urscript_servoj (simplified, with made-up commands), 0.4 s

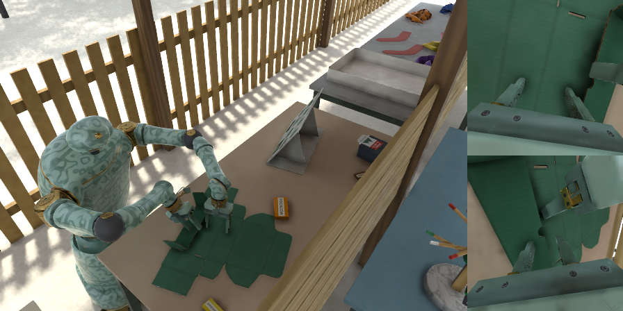R joints 126 13 -111 110 -142 87 -12, 574 -16 43, 56 0 -83, 83 0 56, 43. L joints 112 14 -100 64 -97 84 -67, 655 35 17, 1 -27 -96, -100 -1 0, 79. Torso joints 141. Base. Camera 1064 -775 1178, -28 71 -65, 94 35 -3
right: servoj([2.1908, 0.2342, -1.9398, 1.9165, -2.4706, 1.5213, -0.2109])
right: rq_move(156)
left: servoj([1.9599, 0.2415, -1.7470, 1.1097, -1.6945, 1.4748, -1.1678])
left: rq_move(73)
set_torso([0.141])
set_base([0.000, 0.000, 0.0000])

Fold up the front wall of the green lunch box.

right: servoj([2.1908, 0.2334, -1.9441, 1.9225, -2.4797, 1.5206, -0.2016])
right: rq_move(153)
left: servoj([1.9351, 0.2389, -1.7548, 1.1122, -1.7049, 1.4491, -1.1578])
left: rq_move(70)
set_torso([0.139])
set_base([0.000, 0.000, -0.0003])
